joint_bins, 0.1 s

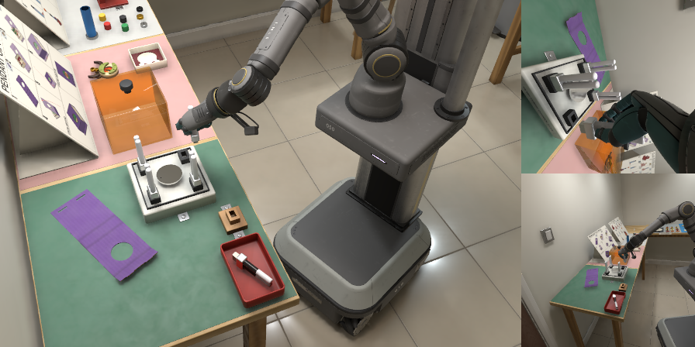R joints 48 27 48 104 -81 54 54, 514 -183 147, -21 -51 -83, 92 -38 0, 6, tips 13 27 104, 17 46 106, 4 44 105. Torso joints 499. Base. Camera 1042 553 1008, -47 -46 -75, -71 71 1

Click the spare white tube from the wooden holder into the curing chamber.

125 134 124 126 123 127 132 0 128 128 128 128 128 128 128 128 128 128 128 128 128
